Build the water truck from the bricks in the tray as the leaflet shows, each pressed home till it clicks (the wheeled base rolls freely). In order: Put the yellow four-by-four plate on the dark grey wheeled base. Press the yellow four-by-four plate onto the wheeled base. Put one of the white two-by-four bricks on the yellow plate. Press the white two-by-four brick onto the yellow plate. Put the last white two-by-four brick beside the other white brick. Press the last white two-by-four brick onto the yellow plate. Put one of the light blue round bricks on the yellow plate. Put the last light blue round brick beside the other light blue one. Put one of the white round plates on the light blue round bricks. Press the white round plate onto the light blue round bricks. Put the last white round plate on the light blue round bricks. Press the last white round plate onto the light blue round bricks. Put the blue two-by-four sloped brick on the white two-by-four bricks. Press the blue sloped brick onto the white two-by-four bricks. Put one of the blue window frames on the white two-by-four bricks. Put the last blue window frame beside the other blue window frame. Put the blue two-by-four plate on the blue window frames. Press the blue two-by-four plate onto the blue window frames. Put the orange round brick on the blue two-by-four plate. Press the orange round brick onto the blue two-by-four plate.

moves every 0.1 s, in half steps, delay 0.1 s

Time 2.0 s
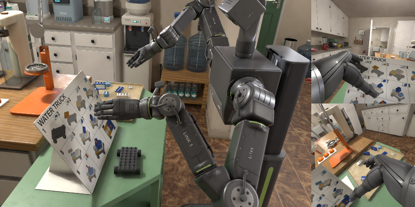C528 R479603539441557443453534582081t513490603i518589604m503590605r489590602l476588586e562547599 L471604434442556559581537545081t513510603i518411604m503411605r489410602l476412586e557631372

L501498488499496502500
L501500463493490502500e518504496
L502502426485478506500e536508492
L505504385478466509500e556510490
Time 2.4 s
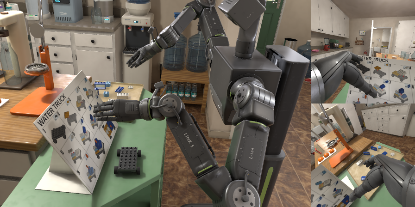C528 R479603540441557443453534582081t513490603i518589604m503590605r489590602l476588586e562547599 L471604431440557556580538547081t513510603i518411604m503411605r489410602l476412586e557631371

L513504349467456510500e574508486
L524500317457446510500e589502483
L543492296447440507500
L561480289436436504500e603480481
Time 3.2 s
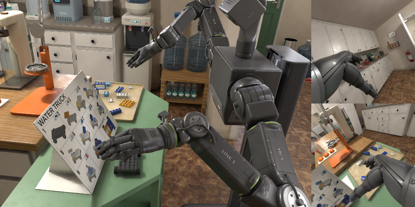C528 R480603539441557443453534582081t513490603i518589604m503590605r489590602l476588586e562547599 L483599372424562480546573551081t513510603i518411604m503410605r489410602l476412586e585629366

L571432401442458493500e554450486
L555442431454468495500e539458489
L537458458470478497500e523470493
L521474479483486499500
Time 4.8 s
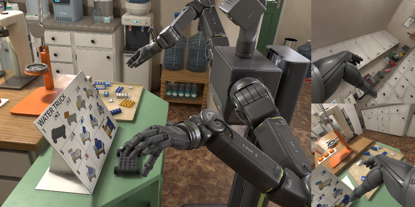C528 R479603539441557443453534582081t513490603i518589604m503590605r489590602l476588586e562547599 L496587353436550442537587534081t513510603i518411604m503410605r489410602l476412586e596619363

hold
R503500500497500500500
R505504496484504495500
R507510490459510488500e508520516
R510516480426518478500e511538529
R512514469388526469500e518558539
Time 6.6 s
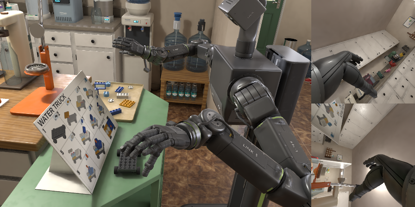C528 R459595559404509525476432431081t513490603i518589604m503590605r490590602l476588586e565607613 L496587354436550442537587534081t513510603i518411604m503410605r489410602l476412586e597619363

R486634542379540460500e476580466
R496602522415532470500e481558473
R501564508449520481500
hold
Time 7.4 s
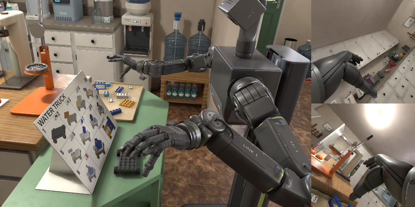C528 R456622569420556520446417514081t513490603i518589604m503590605r489590602l476588586e561624607 L496587353436550442537587534081t513510603i518411604m503410605r489410602l476412586e597619363

hold
hold
R503498502
R504498501
R504498501
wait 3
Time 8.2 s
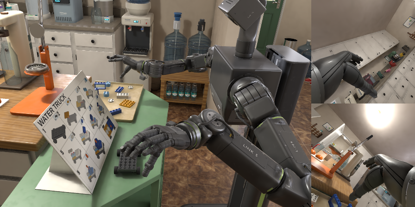C528 R456621569420556520446417514081t513490603i518589604m503590605r489590602l476588586e561624607 L496587354436550442537587534081t513510603i518411604m503410605r489410602l476412586e597619363

Ri499500500m500494500r500499500
Ri498500500m500472495r500483501l501493503
Ri496500500m501453477r501456489l503469505
Ri496500500m502456463r502446464l506449489
Rm502475466r502462455l505453465
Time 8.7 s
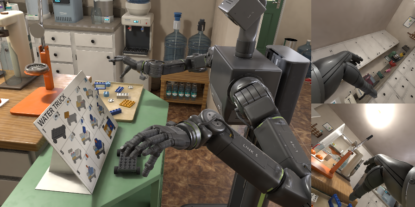C528 R456621569420556520446417514068t513490603i515589604m503552593r490559599l478569591e561624607 L496587354436550442537587534081t513510603i518411604m503410605r489410602l476412586e597619363

Rr501486465l504476461
Rm500498493r501499487l501496474
Rm500499495r500500498l500501493
Rt500502501i500497501r500500498l500500497
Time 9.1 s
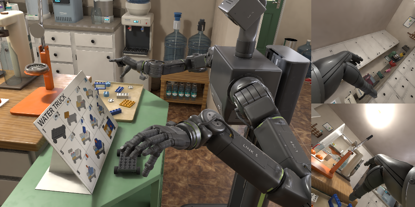C528 R456621569420556520446417514060t513489603i513588604m505537566r492533558l482533552e561624607 L496587354436550442537587534081t513510603i518411604m503410605r489410602l476412586e597619363

R504494501498500496500t500505501i500495501
R506492499497500490500t500504501l500500498
R508498499496500482500i500499500
R511510499493500472500t500510502i500492501m500500499r500501498l500500499
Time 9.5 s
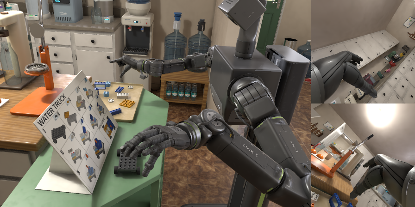C528 R456621569421558520443419514053t513493604i513580606m505536562r492533556l482533550e561623607 L496587354436550442537587534081t513510603i518411604m503410605r489410602l476412586e597619363

R513520500492500464500t499500500i500503499m500501500r500501499l501500500
R514526498490500457500t500504501i499500500m501500500
R514532498488500453500t500517502i500487500m500500498r500500499l500500499
R512532497488500453500t500501500i499504499m500499500r500500501l499500500
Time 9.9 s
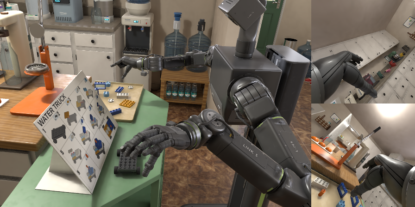C528 R458625568434573517429432518047t512498605i513577607m505537562r492534555l483533550e560619608 L496587354436550442537587534081t513510603i518411604m503410605r489410602l476412586e597619363

R512532497488496453500t501513501i501491500m500500499r500500499l500500499
R511530499490488454500t500490498i500513498m500500502r500500501l500500501
R513528500492480458500t500501500i500499500m500501500r500500499l501500500
R510524500494470462500t500489498i500511498m500500501r500500501l500500501
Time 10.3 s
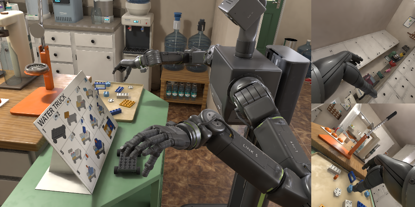C528 R460630568452587511415451520035t513507607i513572607m505536561r492534555l482533549e557616609 L496587353436550442537587534081t513510603i518411604m503410605r489410602l476412586e597619363

R510522500497466465500
R509522502497464468500
R507522500497464468500
R507522500500462467500
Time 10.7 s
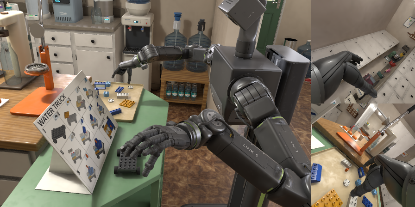C528 R462635567472596502404472503050t513497605i513582606m505536562r492534556l482533550e557611610 L496587354436550442537587534081t513510603i518411604m503410605r489410602l476412586e597619363

R507522498502462468500
R507522498503462470500
R508522496503460472500
R510524497504458475500
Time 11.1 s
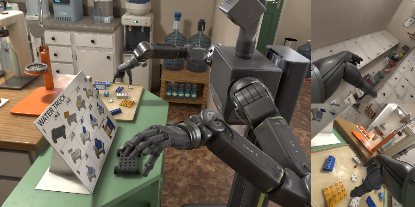C528 R464639567490599499402490482051t513496605i513583605m505536562r492534556l482533550e555611610 L496587354436550442537587534081t513510603i518411604m503410605r489410602l476412586e597619363

R512528497505456484500
R512530497503452492500
R514532498501450498500
R514532498500450500500
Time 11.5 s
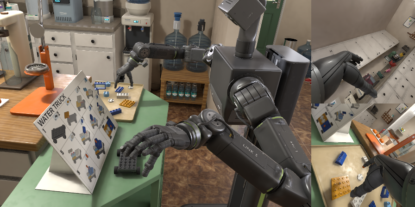C528 R466644566499600500409499458051t513496605i513583605m505536562r492534556l482533550e553612609 L496587354436550442537587534081t513510603i518411604m503410605r489410602l476412586e597619363

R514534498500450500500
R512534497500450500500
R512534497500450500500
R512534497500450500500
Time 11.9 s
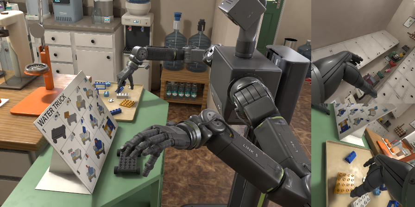C528 R467650566499600500424499435051t513496605i513583605m505536562r492534556l482533550e553613609 L496587354436550442537587534081t513510603i518411604m503410605r489410602l476412586e597619363

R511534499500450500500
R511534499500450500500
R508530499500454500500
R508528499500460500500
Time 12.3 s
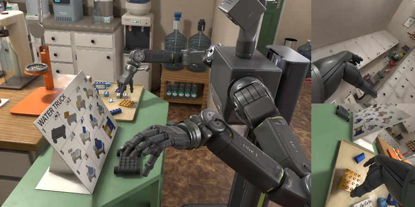C528 R469655566499600499445499417051t513496605i513583605m505536562r492534556l482533550e551617607 L496587354436550442537587534081t513510603i518411604m503410605r489410602l476412586e597619363

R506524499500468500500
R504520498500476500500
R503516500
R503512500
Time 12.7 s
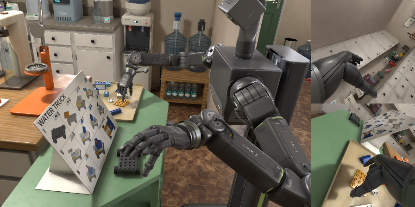C528 R470659565499600499460499408051t513496605i513583605m505536562r492534556l482533550e549620605 L496587354436550442537587534081t513510603i518411604m503410605r489410602l476412586e597619363

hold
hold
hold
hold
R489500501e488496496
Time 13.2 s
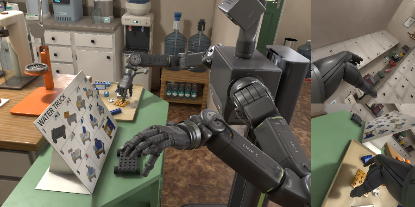C528 R470661565499600499462499408051t513496605i513583605m505536562r492534556l482533550e548621604 L496587354436550442537587534081t513510603i518411604m503410605r489410602l476412586e597619363

R478500503e476496492
R468500503500502500500e470496487
R466500502e468498486
R473498502e476496489
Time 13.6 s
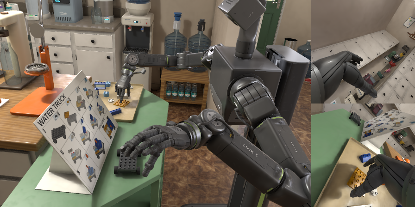C528 R467661566500600499462499408051t513496605i513583605m505536562r492534556l482533550e546620603 L496587354436550442537587534081t513510603i518411604m503410605r489410602l476412586e597619363

R482498501e482492494
hold
hold
hold
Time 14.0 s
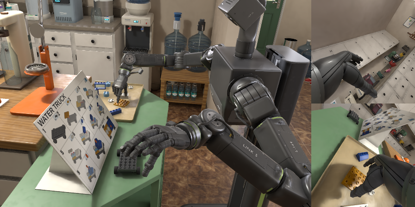C528 R463661566500600499461499408051t513496605i513583605m505536562r492534556l482533550e542619602 L496587354436550442537587534081t513510603i518411604m503410605r489410602l476412586e597619363

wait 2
R503506500
R501512498
R501522498
R501526498
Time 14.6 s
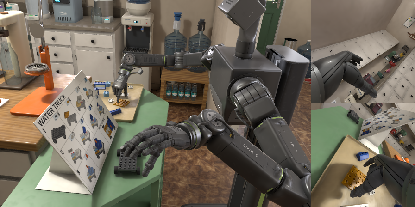C528 R463662566500600499461499408051t513496605i513583605m505536562r492534556l482533550e542619602 L496587354436550442537587534081t513510603i518411604m503410605r489410602l476412586e597619363

R502528501
R502524501t500502500i500498500
R502518501t500504501i500495501
R503512500t500517501i500484501m500500498r500500498l501500498
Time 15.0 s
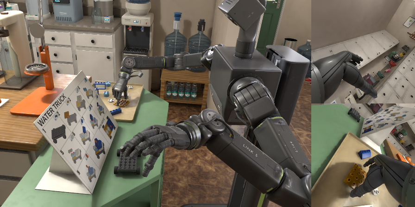C528 R463666566500600499461499408050t513496605i513582606m505536562r492534556l482533550e542621601 L496587354436550442537587534081t513510603i518411604m503410605r489410602l476412586e597619363

Rt500501500i500499500m500501500r500499500l501500500
R503504500t500512501i500490501m500500499r500500499l500500499
Rt501520500i501481500m500500497r500500497l500500498
Rt501519500i501482500m500500497r500500497
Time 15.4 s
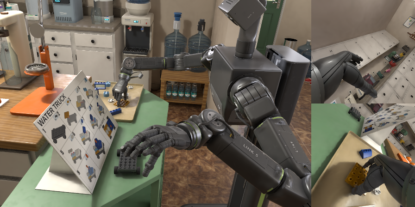C528 R463667566500600499461499408043t512501605i513576606m505537562r492533555l482533550e542621601 L496587353436550442537587534081t513510603i518411604m503410605r489410602l476412586e597619363

Rt501520499i501482499m500500497
Rt501522499i501480499m500500497r500500498l501501498
Rt501518499i501483499r500500498
R500502500t501512500i501489500m500500497r500500498l501501498
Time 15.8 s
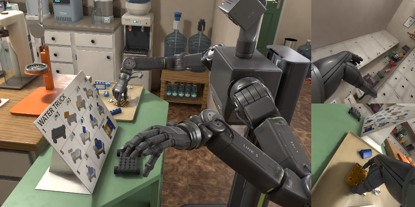C528 R463667566500600499461499408040t512503606i513574607m505537557r492534552l482533547e542621601 L496587353436550442537587534081t513510603i518411604m503410605r489410602l476412586e597619363

Rt501507500i501494500r500500498l500500498
Rt500504500i500497500m500500498r500500498
R502500501t500502500i500499500m500501498r500501498l500500498
Rt499501500i500501500m500501499r500501499l500501499
Rt499500500i500501500m500500501r500502500l500501501
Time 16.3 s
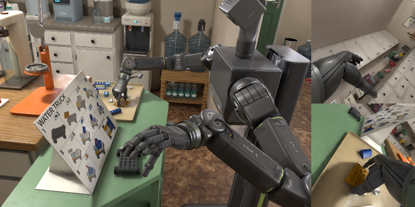C528 R462667566500600499461499408041t513502605i513575606m505537554r492534549l482534544e542621600 L496587353436550442537587534081t513510603i518411604m503410605r489410602l476412586e597619363

Rm500499503r500501502l500500502
Rm500499503
Rt499499500m500500503r500499503l500499502
Ri500500499m500500503l500499502
